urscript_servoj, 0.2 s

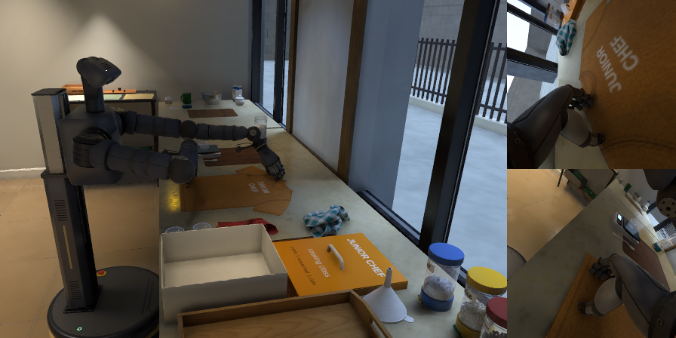R joints 81 19 -93 108 83 -50 -5, 382 100 16, 0 0 -100, -7 100 0, 62, tips 15 8 125, 21 85 125, 4 85 125, -12 86 122, -28 88 109. L joints 77 7 -56 21 82 -57 -78, 788 130 17, 36 13 -93, -30 95 2, 62, tips 14 -8 125, 21 -85 125, 4 -85 125, -12 -87 121, -28 -90 109. Torso joints 559. Base. Camera 466 -1576 707, 12 93 -35, 99 -13 1
servoj([1.4154, 0.3259, -1.6213, 1.8892, 1.4520, -0.8805, -0.0921]) # right
rq_move(90) # right
set_thumb([0.015, 0.008, 0.125]) # right
set_index([0.021, 0.085, 0.125]) # right
set_middle([0.004, 0.085, 0.125]) # right
set_ring([-0.012, 0.086, 0.122]) # right
set_little([-0.028, 0.088, 0.109]) # right
servoj([1.3526, 0.1210, -0.9698, 0.3688, 1.4287, -0.9912, -1.3622]) # left
rq_move(89) # left
set_thumb([0.014, -0.008, 0.125]) # left
set_index([0.021, -0.085, 0.125]) # left
set_middle([0.004, -0.085, 0.125]) # left
set_ring([-0.012, -0.087, 0.121]) # left
set_little([-0.028, -0.090, 0.109]) # left
set_torso([0.559])
set_base([0.000, 0.000, 0.0000])

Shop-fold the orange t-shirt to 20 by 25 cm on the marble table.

servoj([1.4106, 0.3236, -1.6234, 1.8786, 1.4551, -0.8795, -0.1019]) # right
rq_move(87) # right
set_middle([0.003, 0.085, 0.125]) # right
set_little([-0.028, 0.089, 0.109]) # right
servoj([1.3623, 0.0920, -0.9665, 0.3011, 1.4333, -0.9896, -1.4004]) # left
rq_move(86) # left
set_thumb([0.015, -0.008, 0.125]) # left
set_index([0.023, -0.087, 0.126]) # left
set_base([0.000, 0.000, -0.0001])
